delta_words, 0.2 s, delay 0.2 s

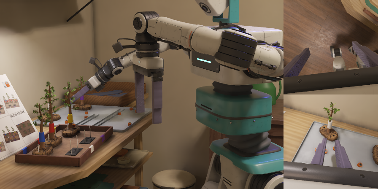R -326 455 2125, -78 61 16, 19 -1 98, 25. L 12 328 1318, 0 100 0, -33 0 94, 128. Base. Camera 559, 0 20 98, 100 2 0

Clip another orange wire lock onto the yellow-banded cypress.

R left 25 down 24 away 31 tipaway 2 cw 8 tipleft 7 L right 0 B500500500
